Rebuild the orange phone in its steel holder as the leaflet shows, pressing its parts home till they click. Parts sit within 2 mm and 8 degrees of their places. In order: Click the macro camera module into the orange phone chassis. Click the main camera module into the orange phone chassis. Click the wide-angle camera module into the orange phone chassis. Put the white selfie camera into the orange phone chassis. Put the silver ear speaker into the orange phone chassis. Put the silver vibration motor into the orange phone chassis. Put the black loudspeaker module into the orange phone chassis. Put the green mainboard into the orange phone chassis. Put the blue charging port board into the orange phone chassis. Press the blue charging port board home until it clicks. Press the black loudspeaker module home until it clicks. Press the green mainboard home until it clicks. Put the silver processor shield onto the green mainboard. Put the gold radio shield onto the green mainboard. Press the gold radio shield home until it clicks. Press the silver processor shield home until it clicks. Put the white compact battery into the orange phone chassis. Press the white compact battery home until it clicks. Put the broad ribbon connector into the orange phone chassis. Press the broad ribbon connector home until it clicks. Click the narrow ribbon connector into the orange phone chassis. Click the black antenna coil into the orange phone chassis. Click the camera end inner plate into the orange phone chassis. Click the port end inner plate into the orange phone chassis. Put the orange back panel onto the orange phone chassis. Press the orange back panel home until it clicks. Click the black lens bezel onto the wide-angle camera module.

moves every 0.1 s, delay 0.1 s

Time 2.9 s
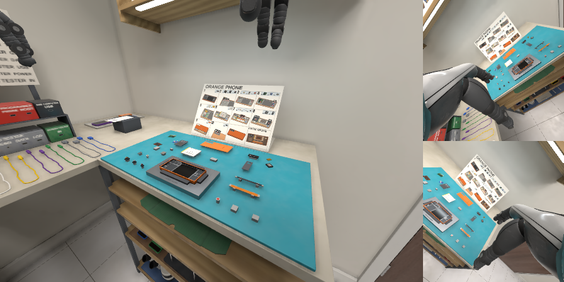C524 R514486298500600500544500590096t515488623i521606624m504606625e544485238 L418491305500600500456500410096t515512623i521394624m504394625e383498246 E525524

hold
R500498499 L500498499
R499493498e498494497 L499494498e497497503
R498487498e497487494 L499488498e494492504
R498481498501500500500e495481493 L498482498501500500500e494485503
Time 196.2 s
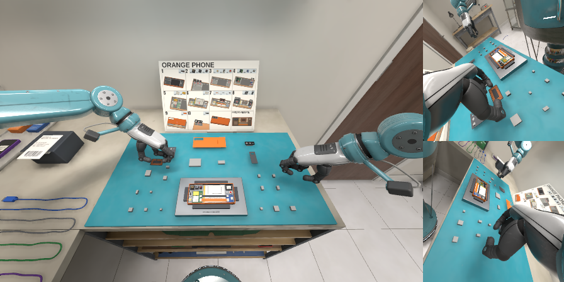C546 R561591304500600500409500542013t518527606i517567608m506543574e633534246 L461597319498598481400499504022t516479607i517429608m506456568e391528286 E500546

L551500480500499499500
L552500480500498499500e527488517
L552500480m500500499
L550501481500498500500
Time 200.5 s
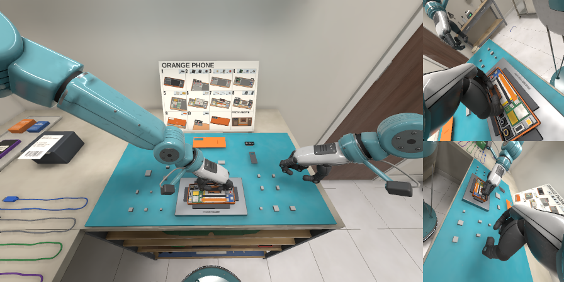C546 R561592305500600500409500542013t518527606i517567608m506543574e634534246 L503609303500600500400500499008t517471605i518438606m506457574e429510298 E500546

L499509500500500500500
L499510500t500502502i499495503
L499511500i499494503
L499509501
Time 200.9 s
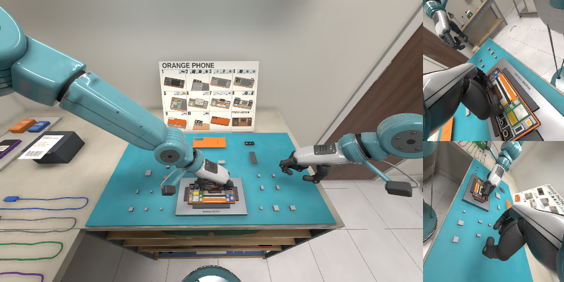C546 R561592305500600500409499542013t518527606i517567608m506543574e634534246 L503609304500600501400500499009t517471605i518438606m506457574e431509298 E500546

L498503500t500502503i498493504
L498495500i498493504
L499487500t500503503i498493504
L500483501t500501500
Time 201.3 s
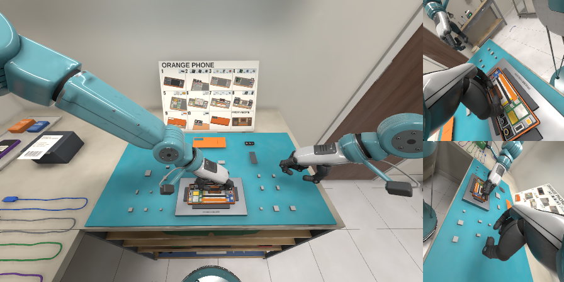C546 R561592304500600500409500542013t518527606i517567608m506543574e633534245 L503607303500600500400500499013t517472607i517432609m506457574e429509298 E500546

L500488500t500500499i500502499
Li501504498
Lt500499499i501504498
hold
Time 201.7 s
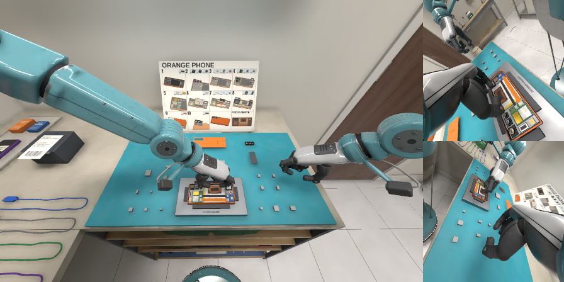C546 R561592304500600500409499542013t518527606i517567608m506543574e634534246 L503603303500600500400500499013t517473607i517433609m506457574e425508297 E500546

L499499501t500503500i500497499
L495493506t499509500i499491499
L488488512501500500500t498512501i499489500
L475490522502500500500i499492500e463515494
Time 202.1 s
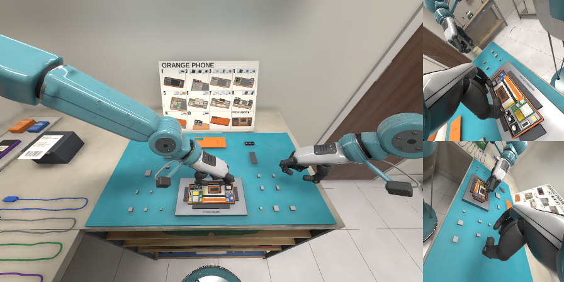C546 R561592305500600500409499542013t518527606i517567608m506543574e633534246 L501601305500600501400500499020t517477607i517428608m506456574e422509297 E500546

L465496532502500500500t499505500e457523492
L460500537502500500500
L459501537
L459500537502500500500
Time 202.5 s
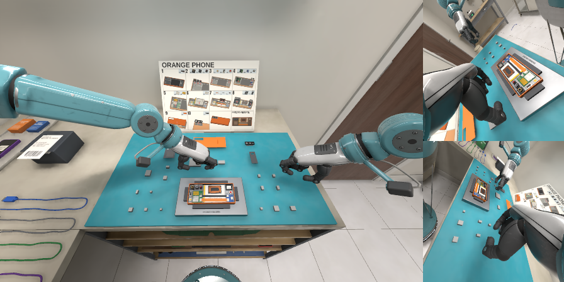C546 R561591304500600500409499542013t518527606i517567608m506543574e634534245 L487599318500600504400500500030t516484607i516423608m506456574e406518293 E500546

L459501537502499500500e478518490
L459501537502499500500e485513492
L461501537502500500500
L466508531502500501500
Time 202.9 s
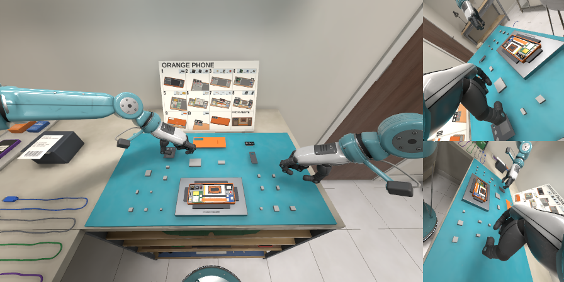C546 R561592305500600500409499542013t518527606i517567608m506543574e634534245 L469600334501600506400501499030t516484607i516422608m506456574e396527289 E500546

L473517525502500501500
L482522517
L490522509502500500500
L497514503
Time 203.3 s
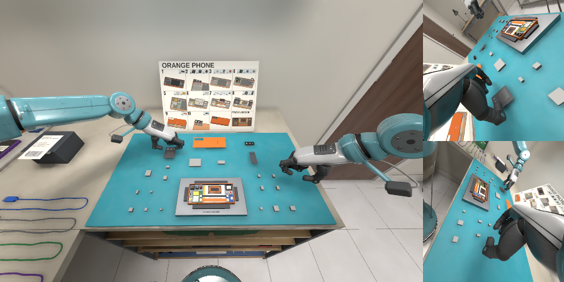C546 R561592305500600500409500542013t518527606i517567608m506543574e634534246 L459608344500600508400500499030t516484607i516422608m506456574e394536289 E500546

hold
hold
L500500500
L500501500
L500505500499499500500
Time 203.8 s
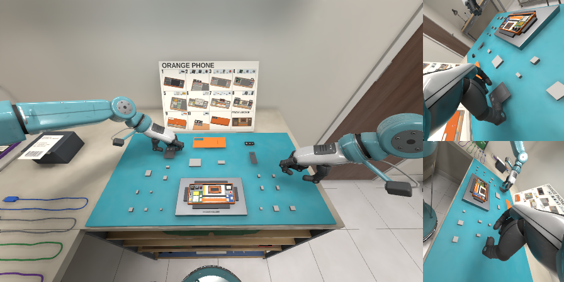C546 R561592305500600500409499542013t518527606i517567608m506543574e633534246 L459609344500600509400500499030t516484607i516422608m506456574e394537289 E500546

L500509500
L500510500
L500508500
hold
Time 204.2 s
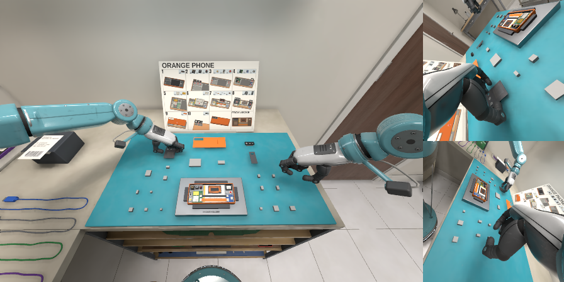C546 R561592305500600500409500542013t518527606i517567608m506543574e634534246 L459613344500600508400500498030t516484607i516422608m506456574e395539290 E500546

L500502500
hold
Lt501495500i500505500
hold
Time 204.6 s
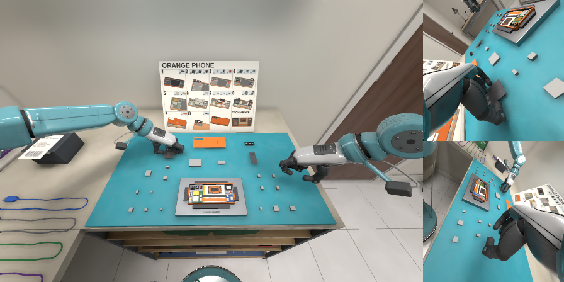C546 R561592305500600500409499542013t518527606i517567608m506543574e634534246 L459614344500600508400500498030t516484607i516422608m506456574e395540290 E500546

Li501505500
Lt501497500i501505500
Lt500500499i500502499
Lt500499499i500502499m500500497
hold
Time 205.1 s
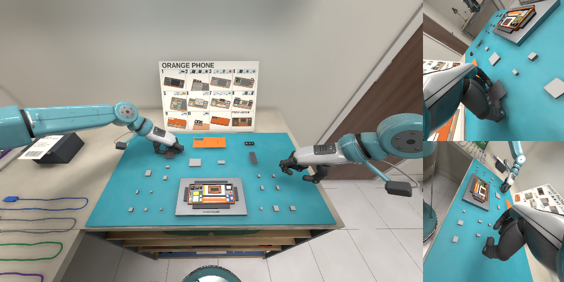C546 R561592305500600500409499542013t518527606i517567608m506543574e633534246 L459613344500600508400500498023t516481606i517428607m506456574e395540290 E500546

Lt500497499i500503499m500500497
Lm500500497
Lm500500497
Lt500498500m500500497
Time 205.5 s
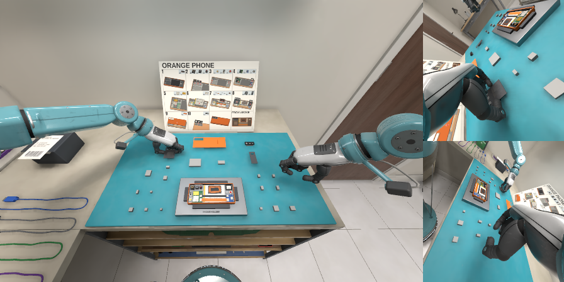C546 R561592305500600500409499542013t518527606i517567608m506543574e634534246 L459613344500600508400500498022t516479606i517428607m506456570e395540290 E500546

L500498500m500500497
L500494500e500491500
L501484500e499486499
L501472500500500501500t500498500i500503500e498483498
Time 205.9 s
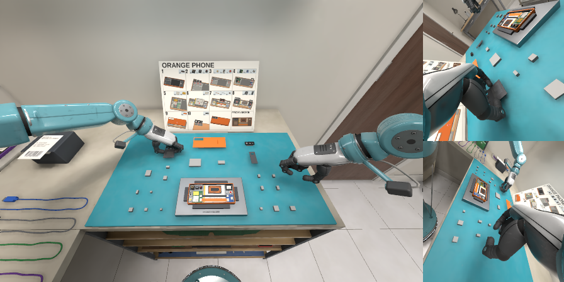C546 R561592304500600500409500542013t518527606i517567608m506543574e634534246 L459611344500600508400500498021t516478606i517429607m506456567e395538290 E500546

L506468491
L516474477500500501500
L524484465500500501500t501497499i501504499
L528492459500500502500e500478496
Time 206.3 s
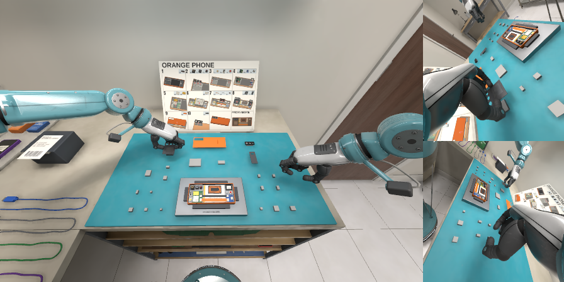C546 R561592304500600500409499542013t518527606i517567608m506543574e634534246 L463600338499600509400499498021t516479607i517429608m506456567e393530288 E500546

L529498457e505477499
L530500456499500501500
L530500456499500501500e511485505
L530500456499501501500e513492507
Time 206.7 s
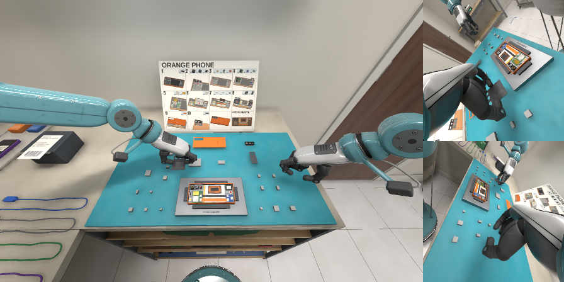C546 R561591304500600500409499542013t518527606i517567608m506543574e634534246 L475599319496600509400496498020t517478607i517430608m506456567e395521287 E500546

L528503459e513498509
Re500499500 L525509463499500501500e515503511
L519516472
L512520483
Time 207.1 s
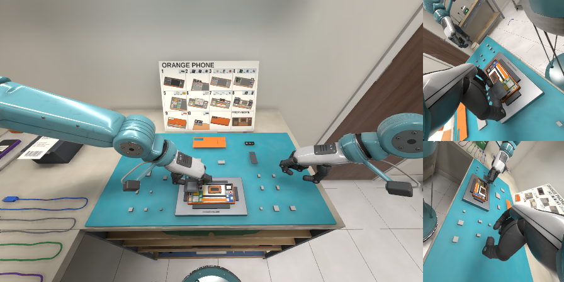C546 R561592304500600500409500542013t518527606i517567608m506543574e634534246 L486601303494600508400494499020t517478607i517430608m506456567e401519291 E500546

L505517492
hold
L500502500
hold
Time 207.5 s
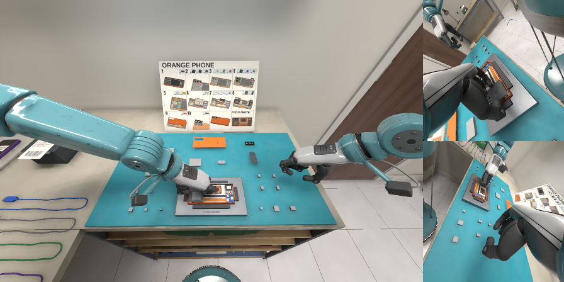C546 R561592304500600500409500542013t518527606i517567608m506543574e634534246 L489607300494600508400494499020t517478607i517430608m506456567e404523294 E500546

L500500500
hold
L500501500
L500504501499500500500
L500505501
hold
L500500500
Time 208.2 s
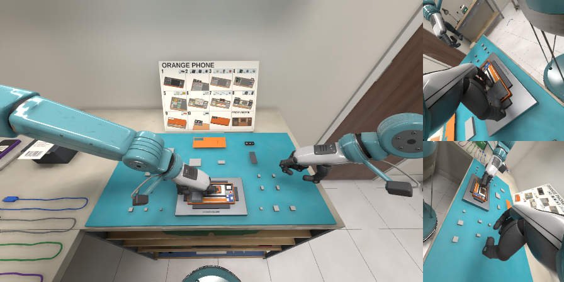C546 R561592304500600500409500542013t518527606i517567608m506543574e634534246 L488608300494600507400494499020t517478607i517430608m506456567e404524294 E500546

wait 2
Lt500498500i500502500
Lt499500500i500501500
Lt500501500i500499500
Lt500502500i500498500
Lt500503500i500497500
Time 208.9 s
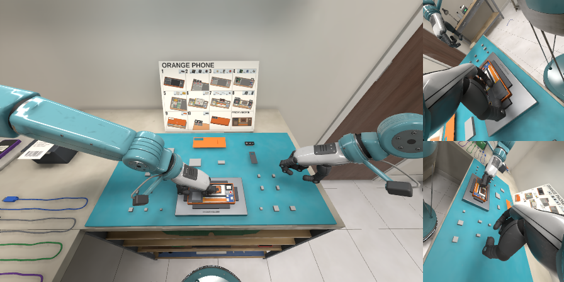C546 R561592305500600500409499542013t518527606i517567608m506543574e634534246 L488608300494600507400494499021t517479607i517430608m506456567e404524294 E500546

Lt498504500i499496500
Lt499505500i499493499m500500503
Li499493500m500500505
Lt500502500i499495500m500500506
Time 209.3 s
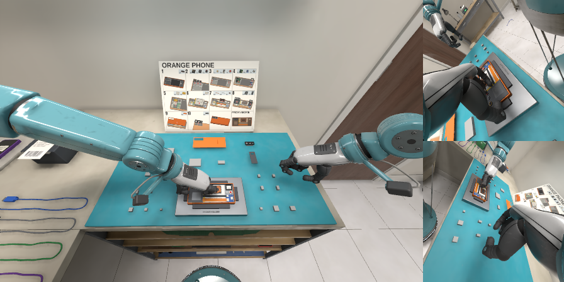C546 R561592305500600500409499542013t518527606i517567608m506543574e634534246 L488608300494600507400494499027t515483607i517426608m506456567e404524294 E500546

Li499500500
Lt500499500m500500503
hold
hold
hold
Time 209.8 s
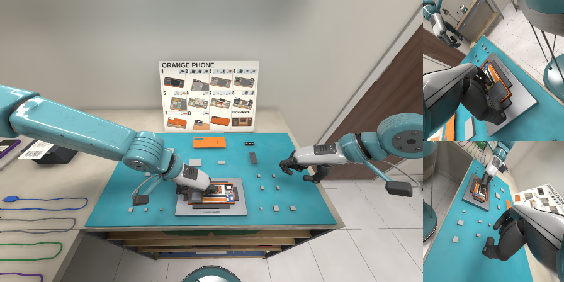C546 R561592305500600500409499542013t518527606i517567608m506543574e634534246 L488608300494600507400495499029t516483607i516422607m506457574e404524294 E500546

L500499500i500501501
L500498500t501496499i500503500
L500498500499500499500t501491499i501508500
Lt502487500i502512500
L500499501499500499500t501490500i501512500
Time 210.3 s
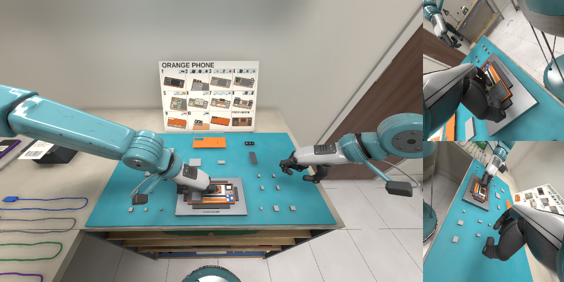C546 R561592305500600500409499542013t518527606i517567608m506543574e633534246 L488607300495600506400495499021t517478606i517427608m506457574e404523294 E500546

L500500500499500499500
L500500500498500499500i499496500
L500500500498500498500t500496500
Lt500505499i501504499
